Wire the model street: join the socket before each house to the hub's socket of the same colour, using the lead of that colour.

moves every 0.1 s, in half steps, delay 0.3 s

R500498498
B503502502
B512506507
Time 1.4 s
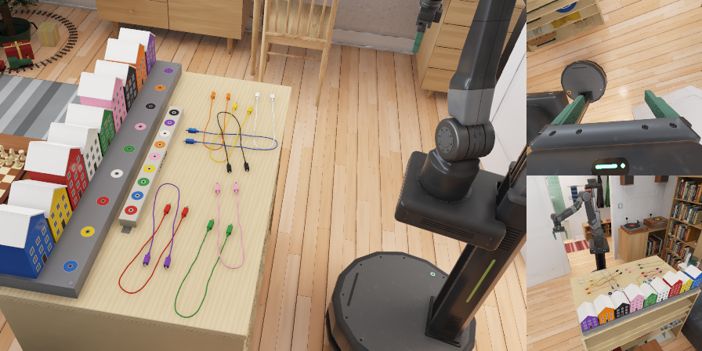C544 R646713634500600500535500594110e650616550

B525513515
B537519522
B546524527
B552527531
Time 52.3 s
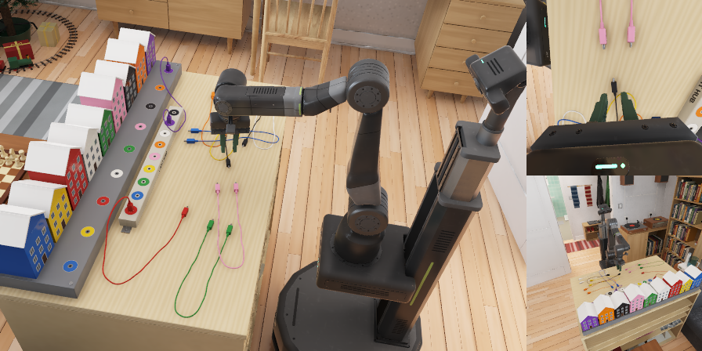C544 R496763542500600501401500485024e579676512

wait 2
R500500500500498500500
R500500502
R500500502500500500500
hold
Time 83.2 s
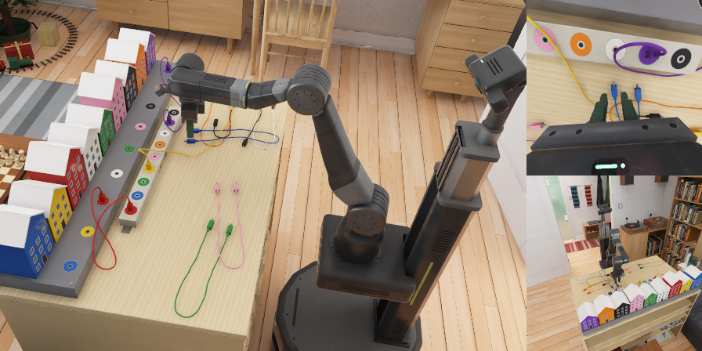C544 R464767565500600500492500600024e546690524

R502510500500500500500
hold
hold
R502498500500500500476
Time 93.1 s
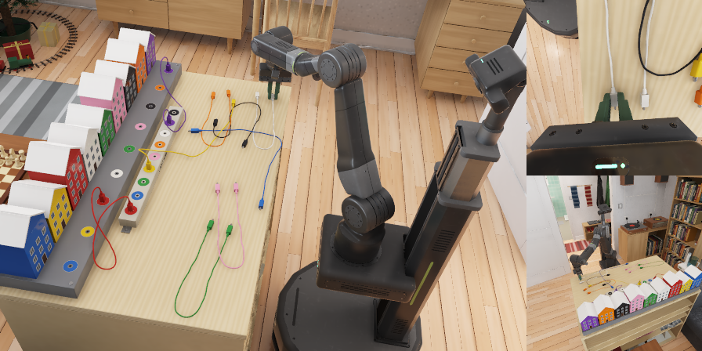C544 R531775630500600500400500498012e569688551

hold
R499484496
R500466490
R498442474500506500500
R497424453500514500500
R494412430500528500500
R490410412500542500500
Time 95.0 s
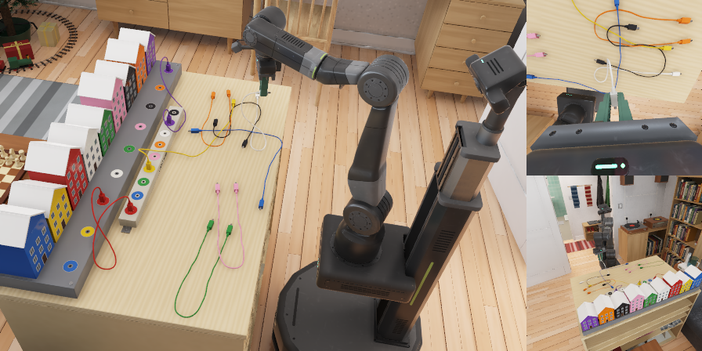C544 R518733575500600500498500600012e588674516

R445522414500592502500
R447524414500592500500
R447528414498594500500
R446532416499594502500
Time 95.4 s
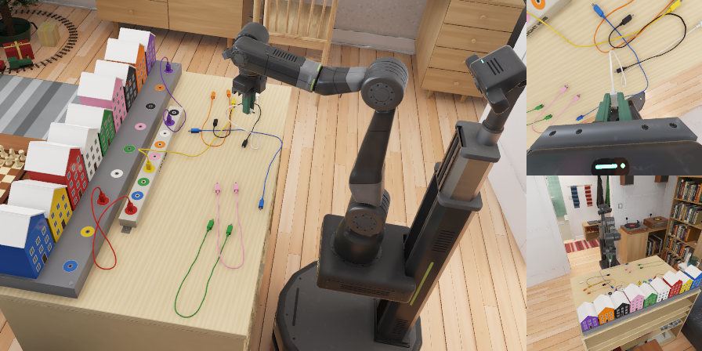C544 R507736555500600500562499578012e589674512

R446538418499594502500
R447544420498592500500
R443554421500590500500
R438566420500584502500
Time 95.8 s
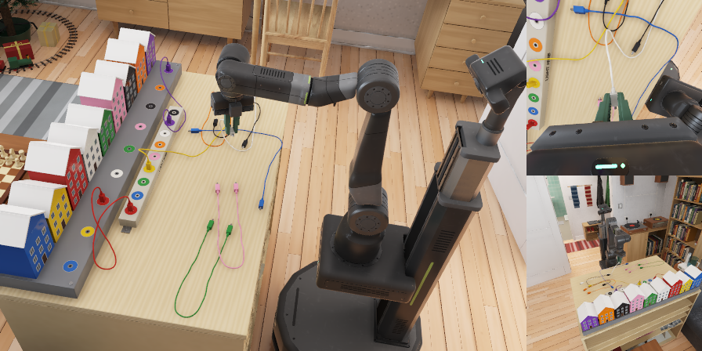C544 R495742537500600500598500522012e584675510

R438576420500572502500
R441580423498556500500
R450580434498536500500
R463574445500520502500
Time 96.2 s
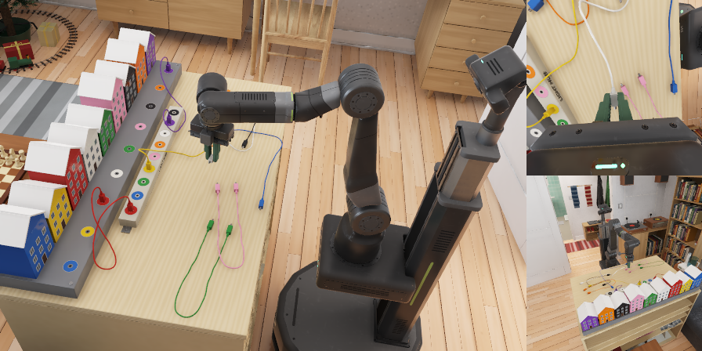C544 R483755520500600501592500460012e574677507

R480556466
R492538485499502502512
R498518499
hold
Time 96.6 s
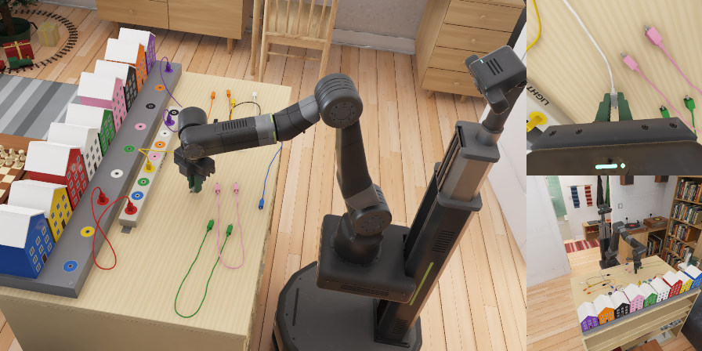C544 R473771507501600501579500439012e561681503

R502498501500500500500
hold
R502498500
hold
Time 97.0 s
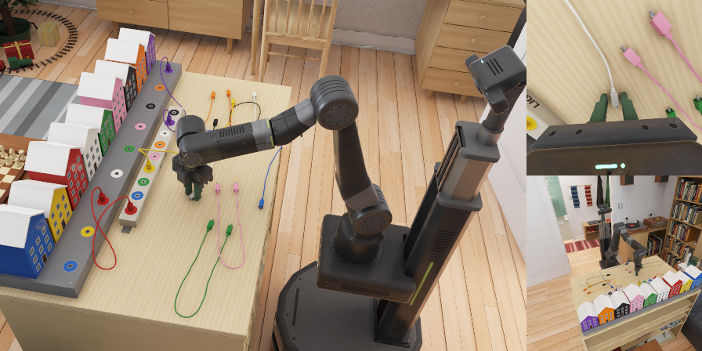C544 R472775506500600500579500439024e558682502

hold
hold
hold
R502498501
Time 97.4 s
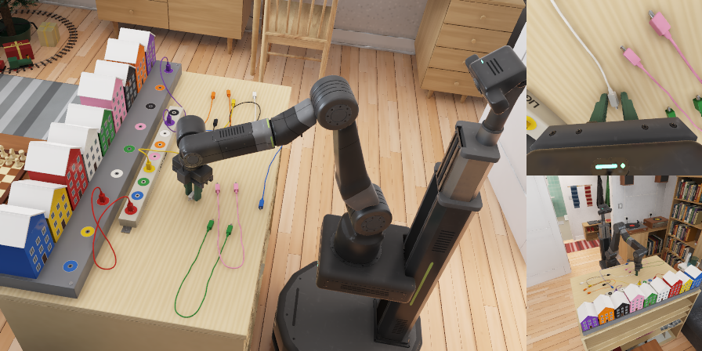C544 R472775506500600500579500439024e558682502

R503498503
hold
hold
hold
R502486501
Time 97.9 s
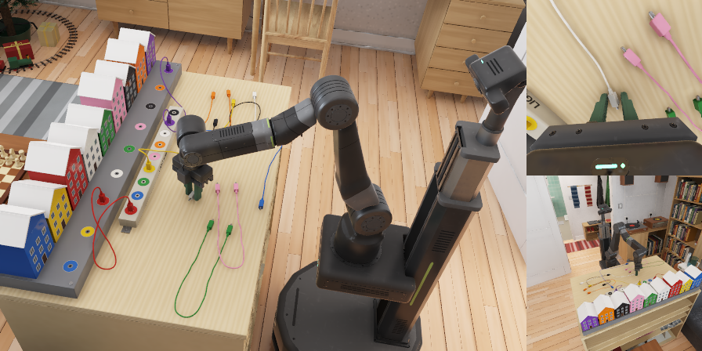C544 R472775506500600500579500439024e558682502

R503470503
R505446511
R506430527500496500500
R509436564500490500500
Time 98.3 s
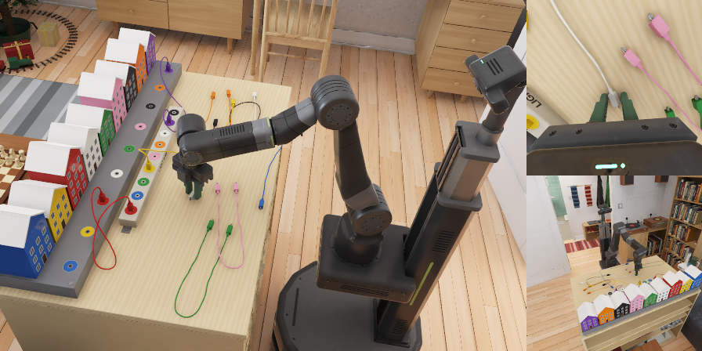C544 R472773506500600500579500439024e559682502

R512454596500484500500
R516476615500478500500
R517490619500474500500
R515498620500472500500
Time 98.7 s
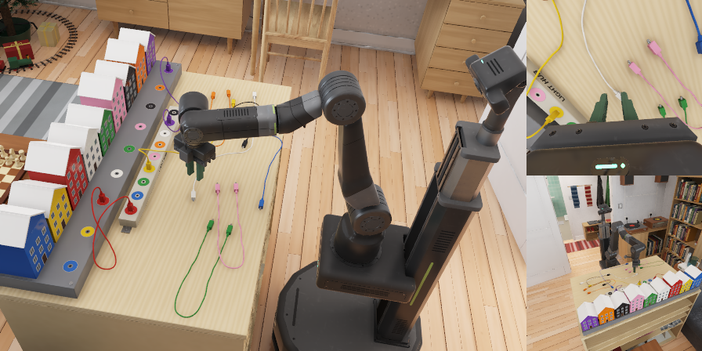C544 R473761516500600500582500443024e563680505

R515500620502472500500
R517500619502472500500
R517500619502470500500
R517500619500472500500
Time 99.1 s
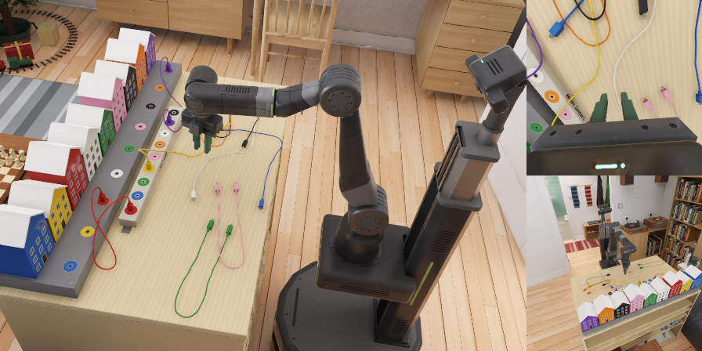C544 R476759541500600499592500460024e563680512

R515500620500474500500
R515502618502478500500
R516506611502484500500
R514518587502490500500
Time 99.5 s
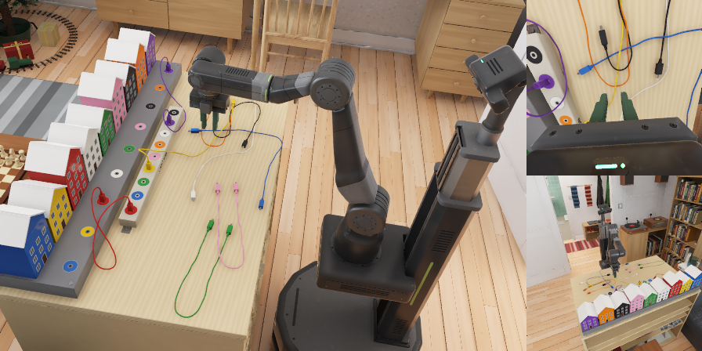C544 R480759567500600499598500480024e560682521

R509528557
R504526526
R504516507500500502500
hold
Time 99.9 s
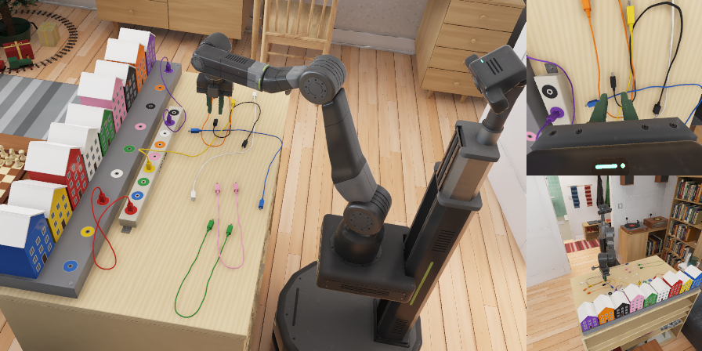C544 R482762588501600500600499490024e555687532

hold
hold
hold
hold
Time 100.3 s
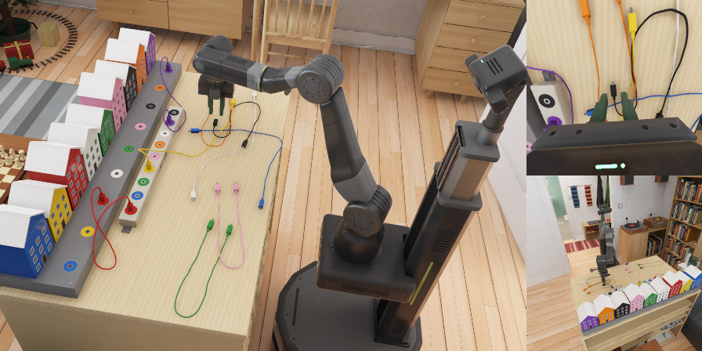C544 R483765590500600500600500490024e554688534

R501498496
hold
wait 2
R500508498
R499518496
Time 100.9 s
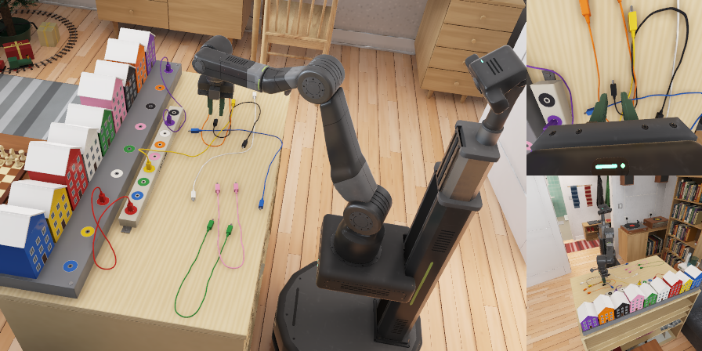C544 R483765590500600500600500490024e554688533

R499534496500502500500
R501542498
R501536498
R501524498
hold
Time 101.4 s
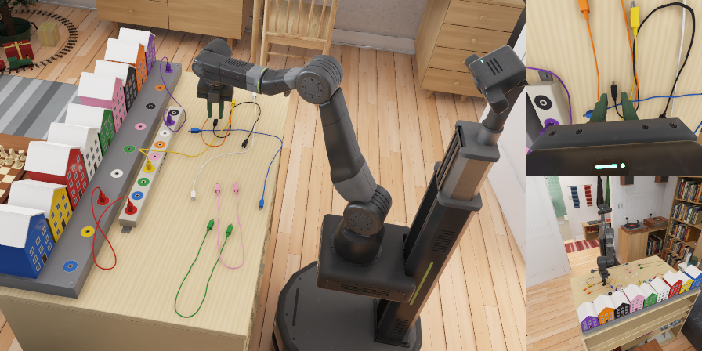C544 R482769590500600500599500490024e553688534

hold
hold
R502498500500500500476
hold
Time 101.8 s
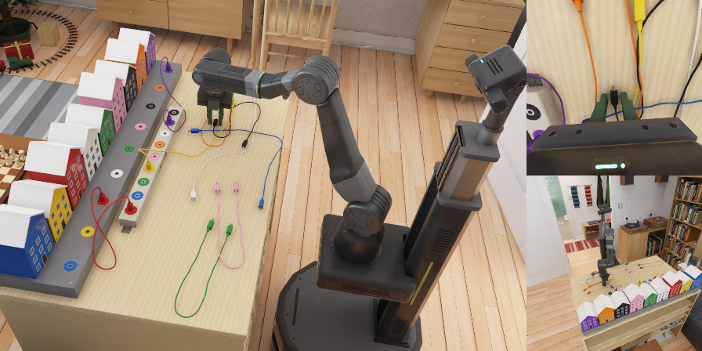C544 R482775590500600500599500489024e552689534

hold
hold
hold
hold
hold
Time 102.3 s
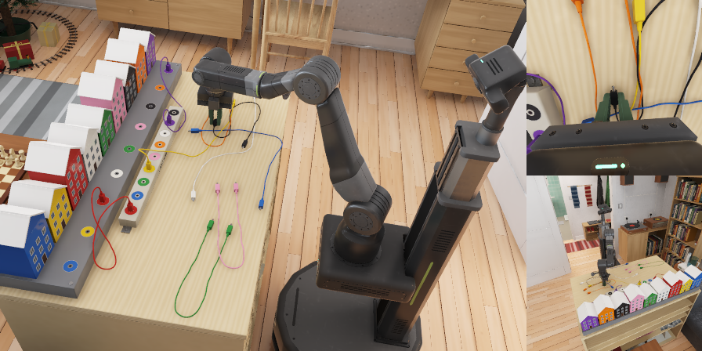C544 R482775590500600500599500489012e552689534

hold
R501488494
R497474488500496500500
R491466469500478500500
R485464452500458500500
R485472446500438500500
R491480451500424500500
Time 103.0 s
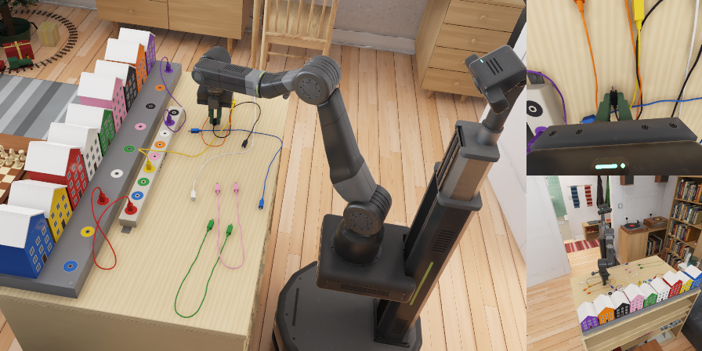C544 R482773589500600500600500491012e552689534

R494486458500418500500
R495488462500418500500
R496492464500418500500
R498492464500418500500
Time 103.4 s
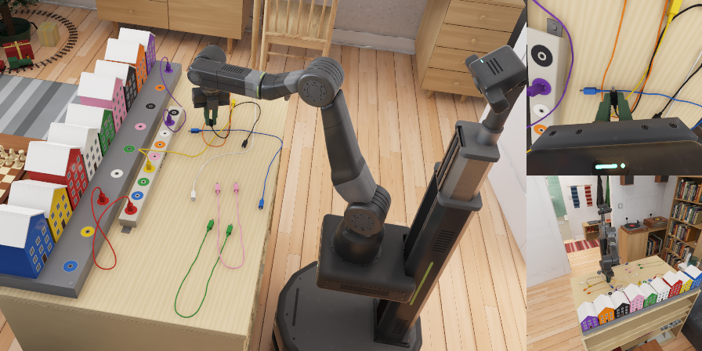C544 R479767579500600500595500532012e554686529

R502492463500418500500
R504492464500418500500
R508496463498416500500
R510498465498416500500
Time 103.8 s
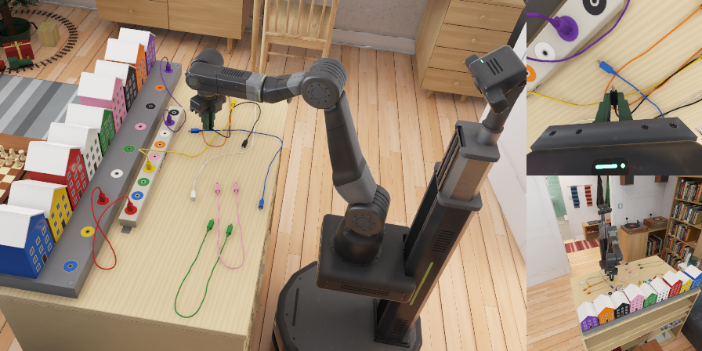C544 R478765571500600500559500581012e555685525

R512498464500418500500
R517500465500418500500
R519500467500418500500
R519502469500418500500
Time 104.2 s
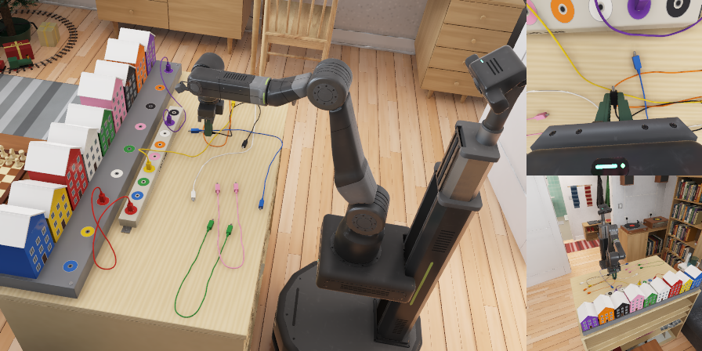C544 R479765563500600500502500600012e558683521

R521504468500418500500
R524504470500418500500
R525508467500416500500
R529512467500418500500
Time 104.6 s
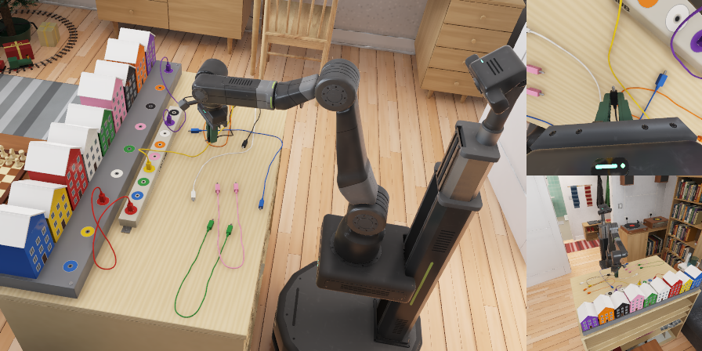C544 R482765556500600500444500583012e563681518

R537524465500430500500
R539534466500446500500
R530536477498468500500
R516528488498488500510
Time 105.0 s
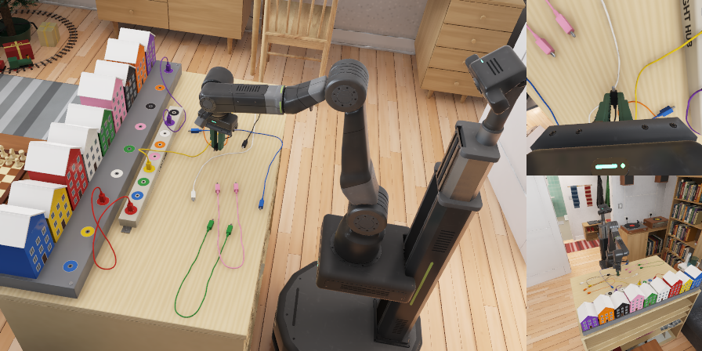C544 R487767550500600500407500536012e568679515

R505516497500498500508
hold
hold
hold
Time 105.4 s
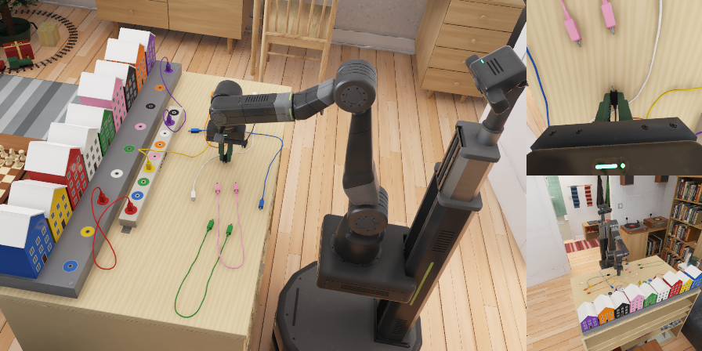C544 R493774545500600500401500510012e572678513

hold
hold
hold
hold
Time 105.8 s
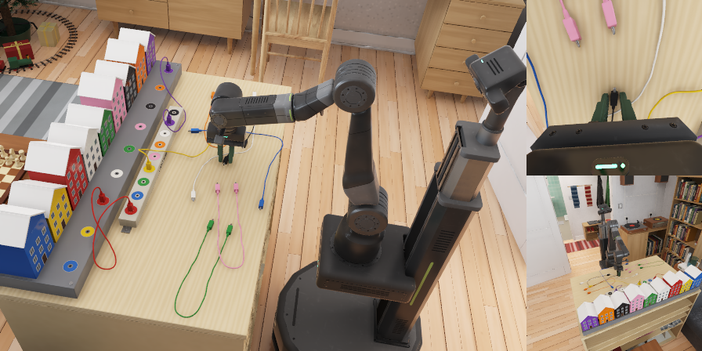C544 R493775545500600500401500510020e571678513

hold
R502500501
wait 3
R502486500500500500504
R500468502
R501444512
R501428531
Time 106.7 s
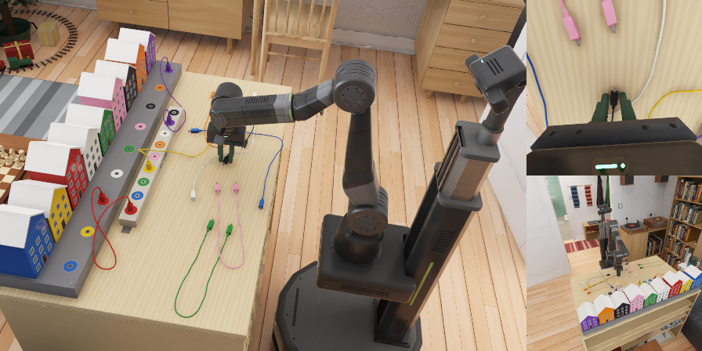C544 R493775545500600500401500510020e571678514

R501434567500498500500
R503454600500496500500
R503478618500494500500
R502494623500494500500
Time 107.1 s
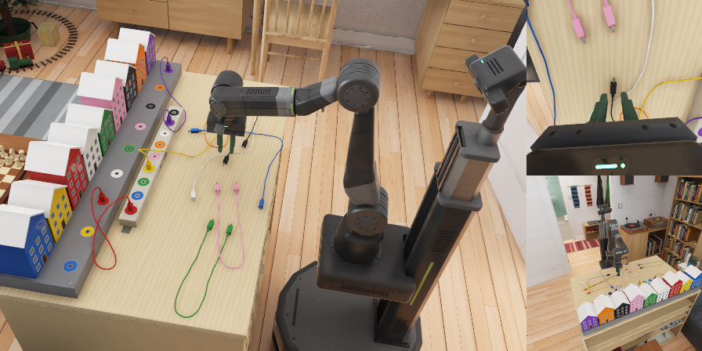C544 R493765548500600500401500510024e574677514

R502500623500494500500
R502500623502494501500
R502498623502494501500
R502500623502496500500
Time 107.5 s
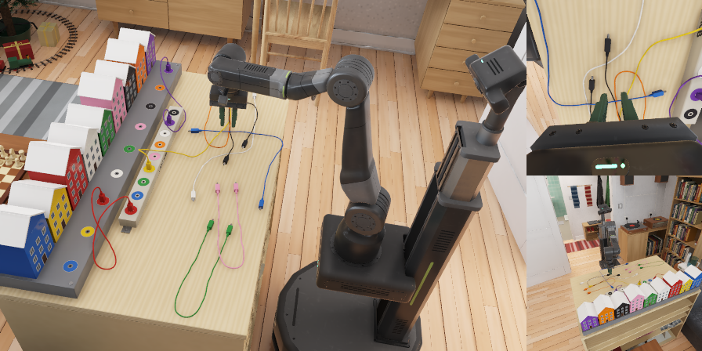C544 R494758571500600499400500506024e569679522

R501502621502496500500
R502506615500496500500
R503518592
R502530563
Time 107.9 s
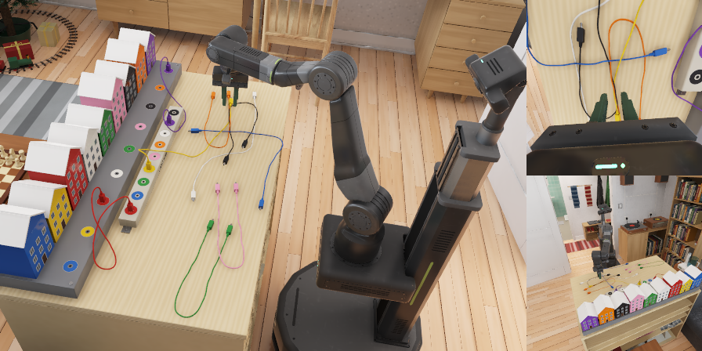C544 R494758598500600500400500502024e560685535

R500524529
R501514506
R501506498
hold
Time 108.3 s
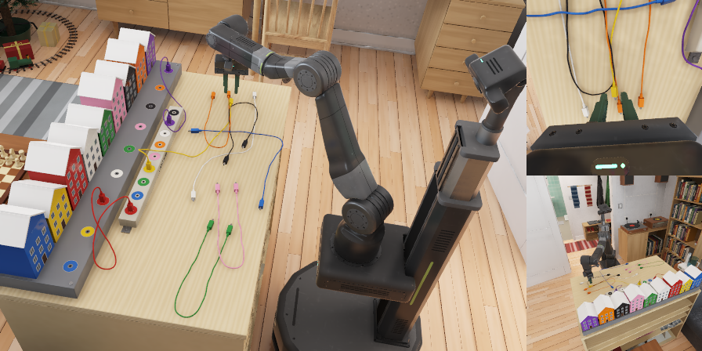C544 R494763618500600499400500501024e553693548

hold
hold
hold
hold
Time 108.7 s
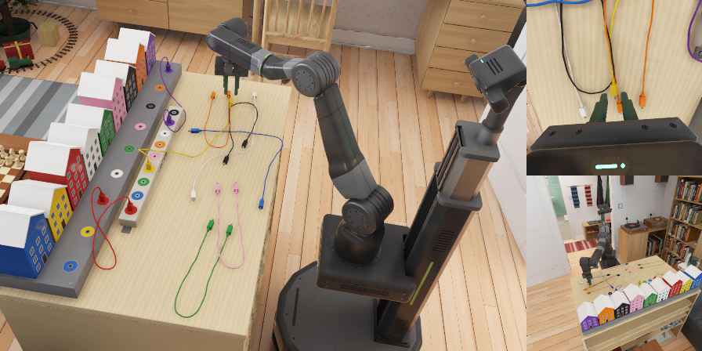C544 R494765619500600499400500501024e552694549

R501496496
hold
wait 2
R503508497
R503518497
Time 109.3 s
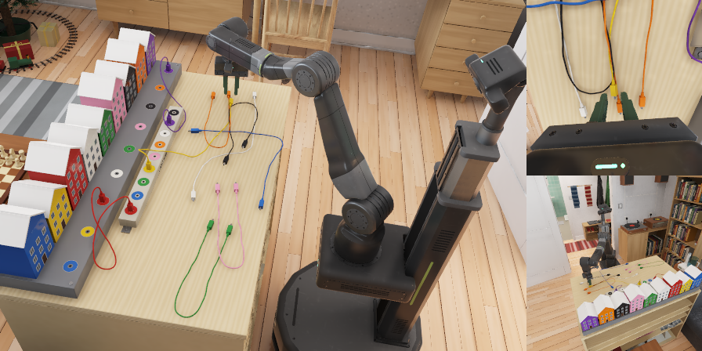C544 R494765619500600500400500501024e552694549

R501530498
R501538496
R501534496
R501522498
R501510498
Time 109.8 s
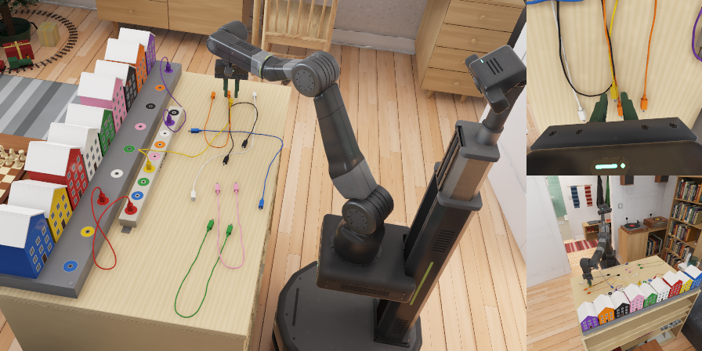C544 R494768619500600499400500501024e552694549

hold
hold
R502498500502500500476
hold
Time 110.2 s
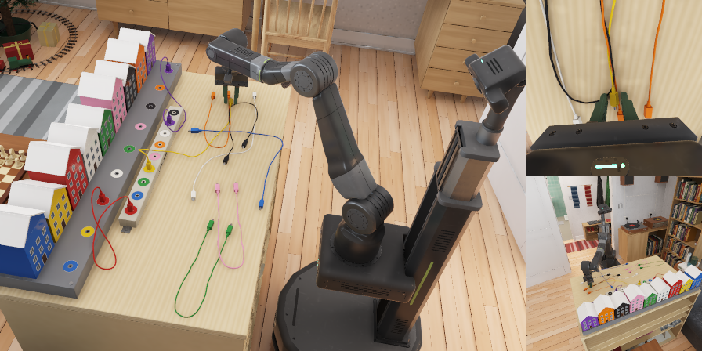C544 R494774619500600499400500501024e551695549

R501498498
hold
hold
hold
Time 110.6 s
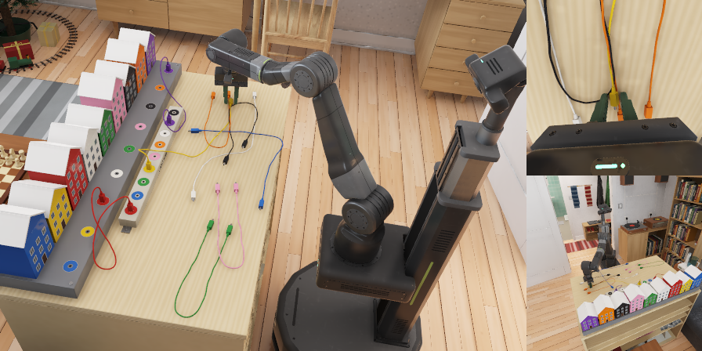C544 R494774619501600500400501501014e551695549

hold
hold
R501488498
R503478497500504502500
R515474492500520502500
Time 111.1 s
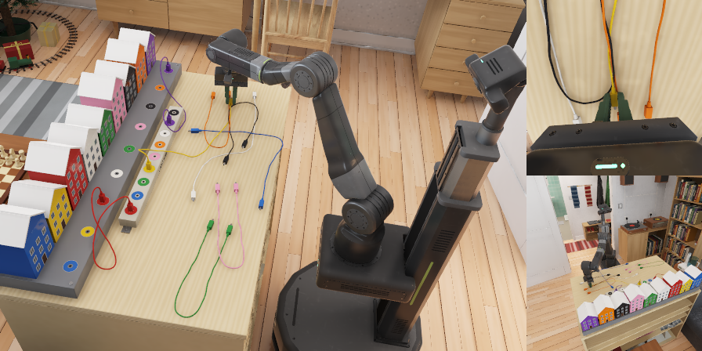C544 R494774619501600500400501501012e551695549

R527480485500538500500
R533488482500552500500
R533496482500562500500
R533500482500564500500
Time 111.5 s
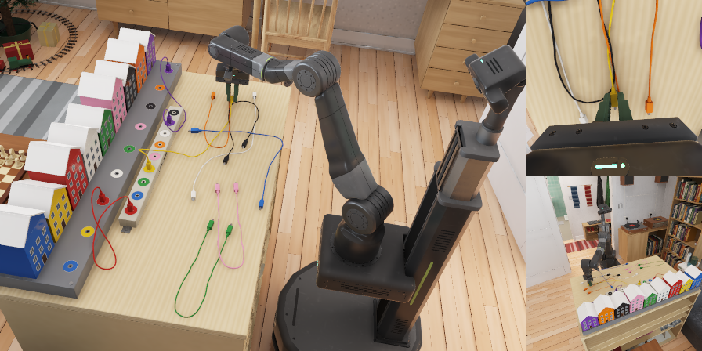C544 R496771618500600500401500511012e553693548

R535502482500562500500
R535508482500558500500
R533512482500548500500
R522518487500528498500
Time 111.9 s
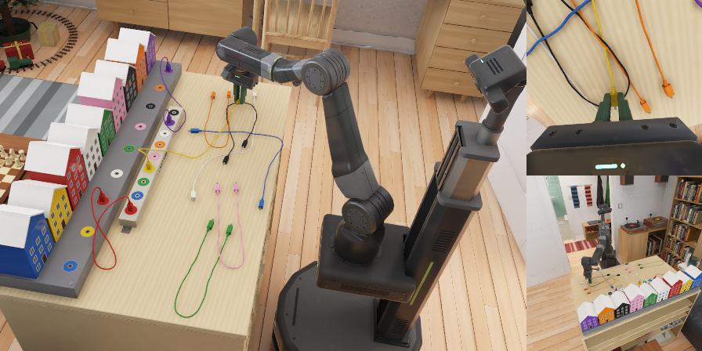C544 R502770614500600500415500552012e558689545

R509518494500510500510
R501514498500502500507
hold
R501498498
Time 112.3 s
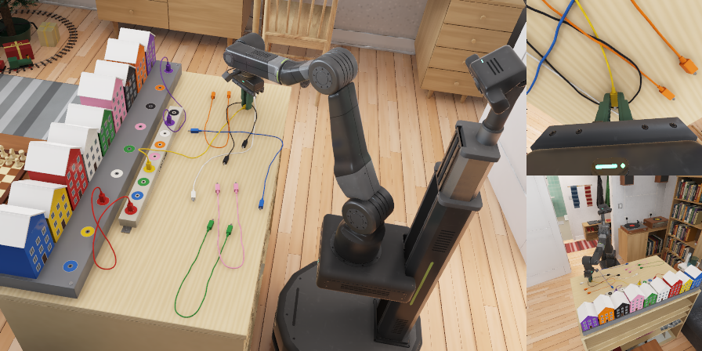C544 R508774612500600500433500574012e562687542

hold
hold
hold
hold
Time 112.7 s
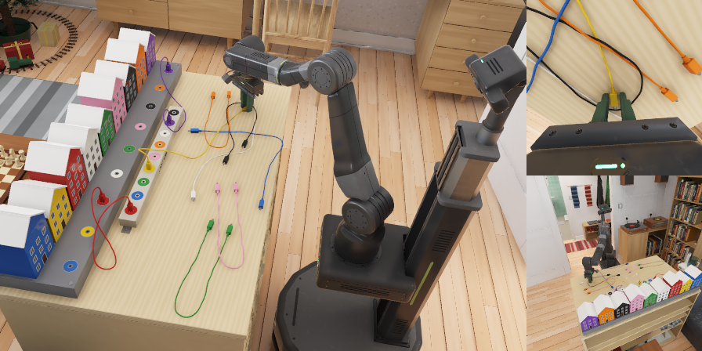C544 R508775612500600500433500575019e562687542

R501490498
R500482500500502500496
R499476506500514500500
R497478513500528500500
R495486515500542500500
R495494515500552502500
R497498515500558500500
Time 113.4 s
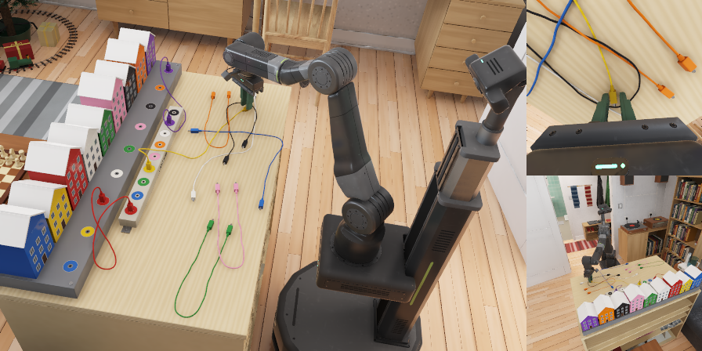C544 R507772613500600500436500577016e562687543

R497498515500560500500
R497502513500560500500
R497504513502556500500
R498512511502548500500
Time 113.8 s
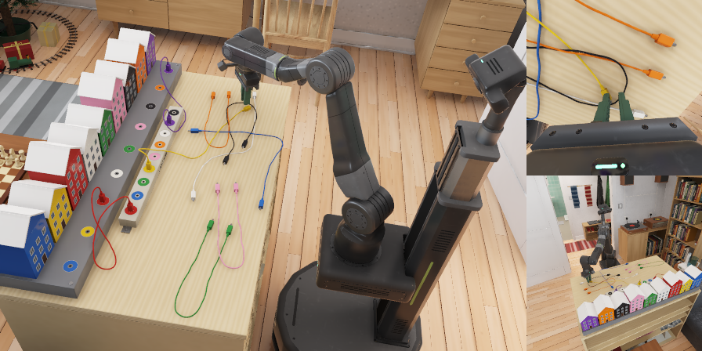C544 R506770616500600500468500595015e561688545

R499520506500538500500
R500522502500520502500
R500518500500506502485
R501508498
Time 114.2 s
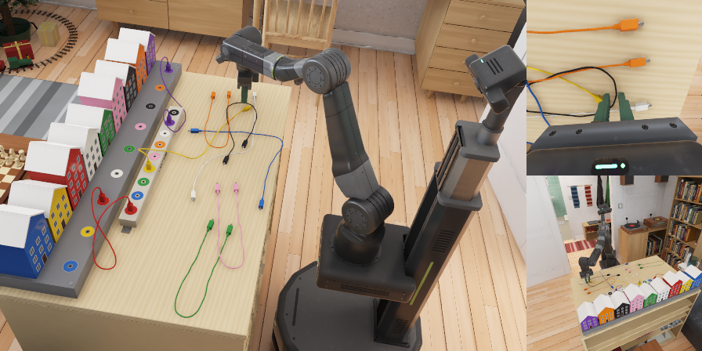C544 R505772619501600500508500600015e559690547

hold
hold
hold
hold
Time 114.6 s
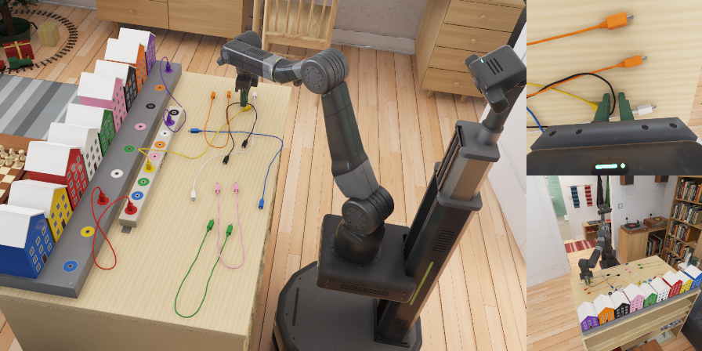C544 R505776620500600500517500598015e558691548

R506494501
R511490504
R517476504
R523464501500498500500
R535458492500494500500
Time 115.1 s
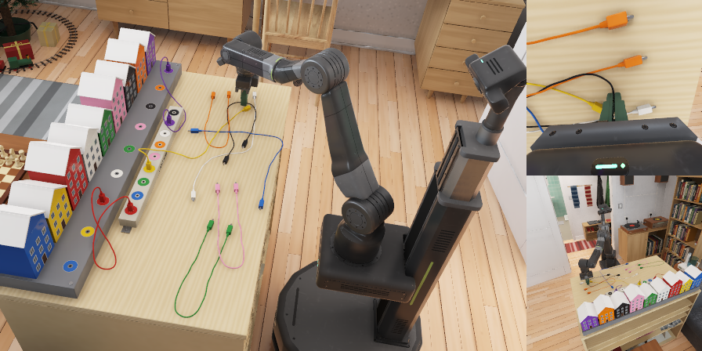C544 R506776620500600500517500599002e558691548

R547462481500488500500
R553470471500482500500
R553480465500478498500
R553494461500478498500
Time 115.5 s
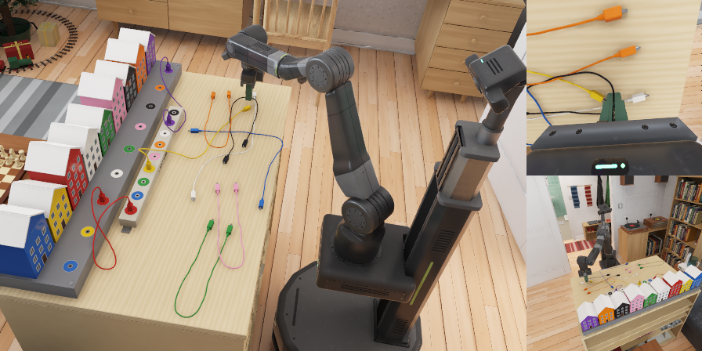C544 R510770620500600500515500599002e562688547

R550506460500478500500
R544518459500482500500
R537528463500488500500
R523534476
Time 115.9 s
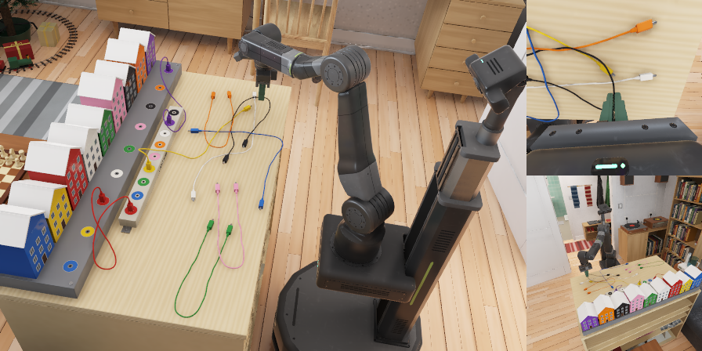C544 R521766614500600500501500600002e571683539

R512532489
R505522495
R501512498
hold
